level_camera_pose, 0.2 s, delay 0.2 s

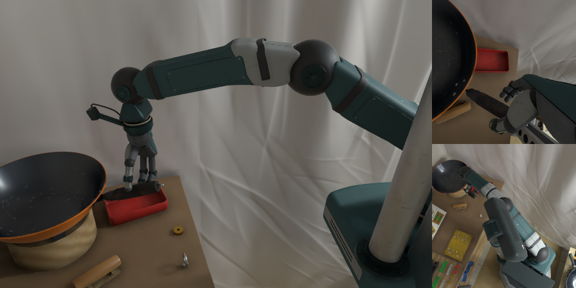R -183 485 605, -13 80 -58, 29 59 75, 50, tips 15 14 124, 24 79 125, 6 79 125. Base. Camera 1468, 0 52 85, 100 -1 0
R454621401487580442529559575050t500500500i500500500m500500500 B500500500

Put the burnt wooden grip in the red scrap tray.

R454622401487580442529559575036t500507500i500492500m500492500
